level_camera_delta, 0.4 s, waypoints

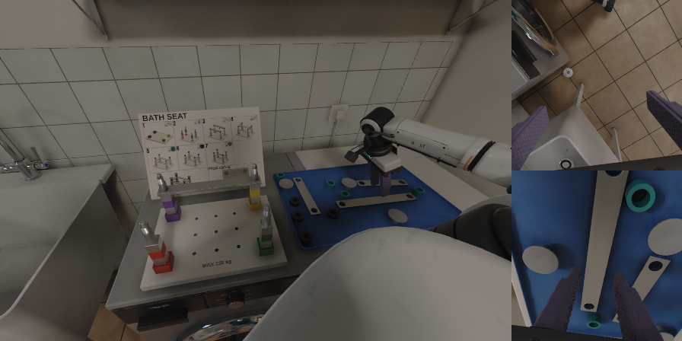R 415 447 498, 40 92 6, -14 0 99, 42. L -404 235 -28, 0 100 0, -27 0 -96, 128. Base. Head -46 37. Camera 521, 0 60 80, 100 0 0

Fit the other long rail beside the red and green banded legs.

R500553500501500500501 L500500500 B500500500
